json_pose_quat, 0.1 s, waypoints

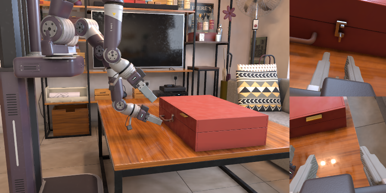R 413 -287 244, 67 1 -74, -1 -100 -1, 80. L 516 -59 68, 90 0 -43, -1 -100 0, 30. Base. Camera 178 -1238 423, 22 96 -18, 98 -22 0
{"right": {"position": [0.413, -0.287, 0.244], "rotation": [0.005, -0.932, 0.005, -0.361], "gripper": 0.080}, "left": {"position": [0.516, -0.059, 0.068], "rotation": [0.001, 0.845, -0.003, 0.535], "gripper": 0.030}, "base": [0.000, 0.000, 0.000]}

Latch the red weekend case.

{"right": {"position": [0.414, -0.287, 0.243]}, "left": {"position": [0.506, -0.048, 0.080], "rotation": [-0.002, 0.845, -0.003, 0.535], "gripper": 0.038}}
